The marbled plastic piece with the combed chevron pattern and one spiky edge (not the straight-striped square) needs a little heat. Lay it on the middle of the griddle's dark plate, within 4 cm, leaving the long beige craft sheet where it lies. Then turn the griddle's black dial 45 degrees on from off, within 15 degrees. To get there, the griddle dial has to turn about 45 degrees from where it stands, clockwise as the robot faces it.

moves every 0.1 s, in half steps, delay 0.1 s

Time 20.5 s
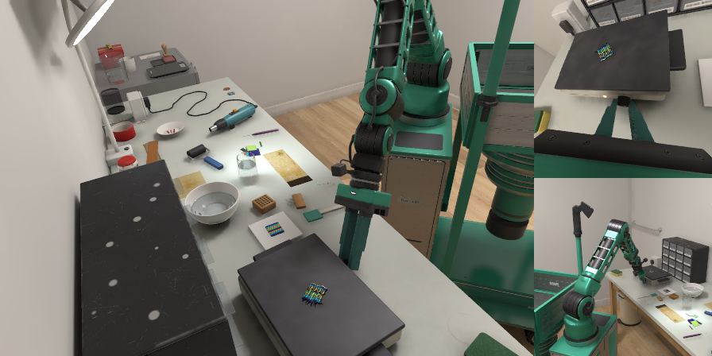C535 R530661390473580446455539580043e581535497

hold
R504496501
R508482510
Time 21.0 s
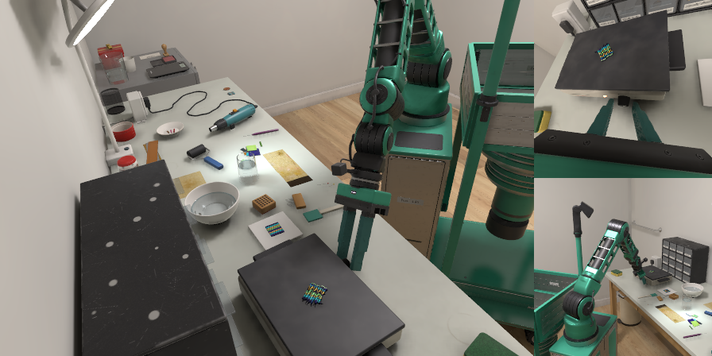C535 R531660391473580446455539580042e581534498

R523438541500500500537
R525434543
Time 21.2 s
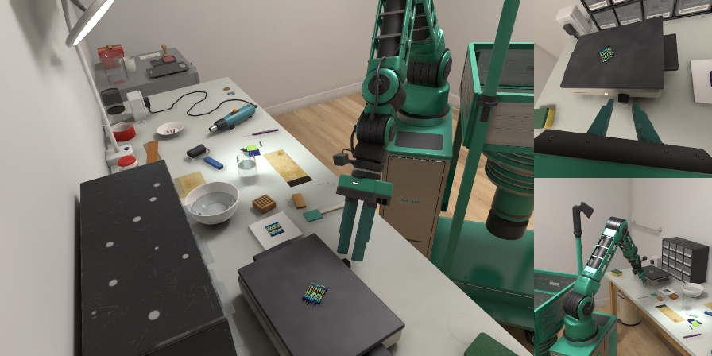C535 R533654395473579446455539580042e585527505

R523438541
R519450533
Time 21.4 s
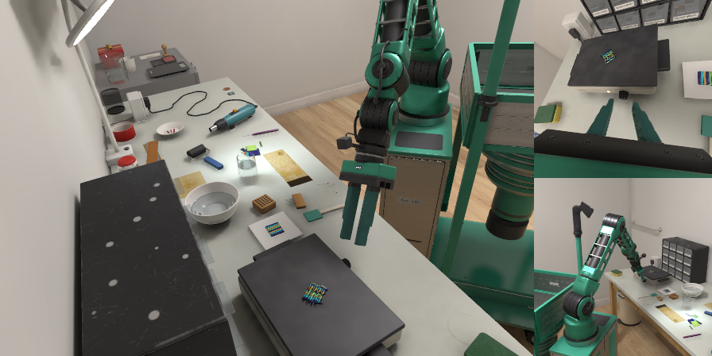C535 R535647400473579445455539580042e588522510

R513462524
R508482510
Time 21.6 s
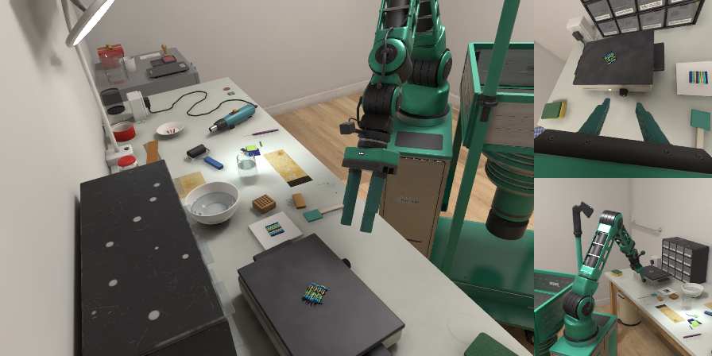C535 R537642403473579445455539580080e590519514

hold
R502500499
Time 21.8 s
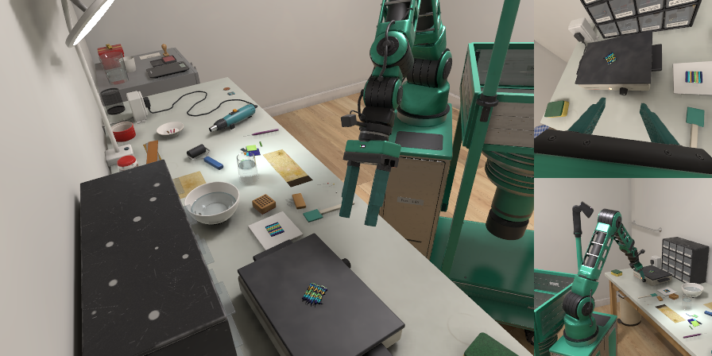C535 R537640404473580446455539580079e591519514

hold
hold
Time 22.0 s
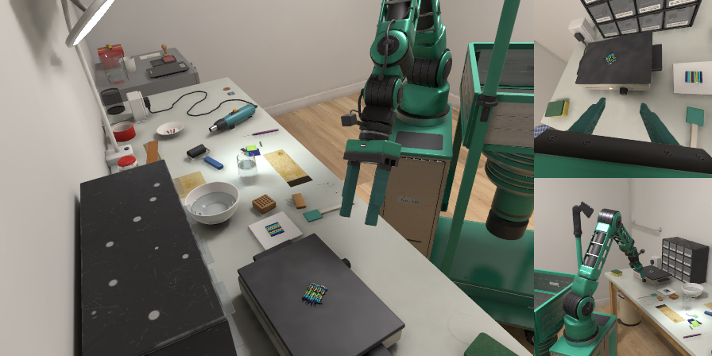C535 R537640404473580446455539580079e591519514

hold
hold
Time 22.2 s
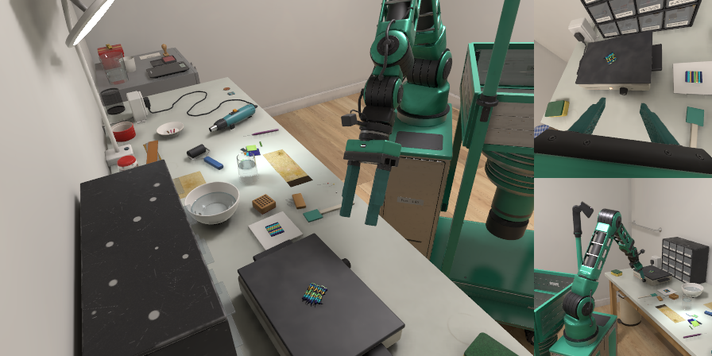C535 R537640404473580446455539580079e591519514

hold
hold
